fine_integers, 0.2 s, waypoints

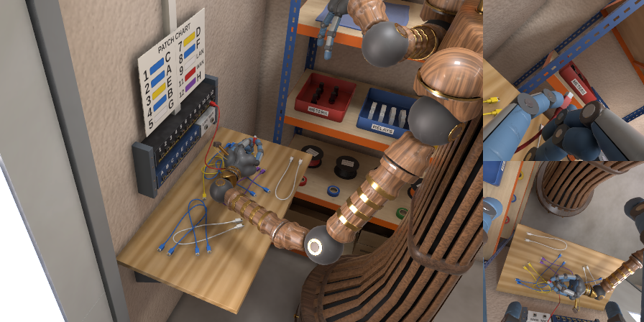R 355 -165 592, -20 15 -97, 43 90 5, 195, tips 0 -110 179, 109 0 179, 0 109 179, -109 0 179. L 614 -46 189, -7 -100 2, 11 1 99, 0, tips 0 -21 146, 13 -1 181, 0 24 105, -13 -1 181. Base. Camera 266 1226 1254, 22 -72 -66, -94 -34 5
35539,-16549,59222,-6406,-28412,-1511,19540,0,-10965,17890,10941,2,17898,1,10946,17896,-10944,2,17897,61356,-4608,18913,15511,362,-1416,0,0,-2088,14646,1277,-90,18102,0,2402,10536,-1294,-79,18088,0,0,0

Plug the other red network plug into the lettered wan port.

35549,-16526,59217,-6407,-28415,-1507,19540,0,-10955,17894,10935,2,17900,1,10935,17900,-10935,2,17900,61986,-5042,19722,14800,2005,-1459,0,0,-2651,13992,-365,-170,17190,0,2585,11188,398,-3,17160,-1,4,5
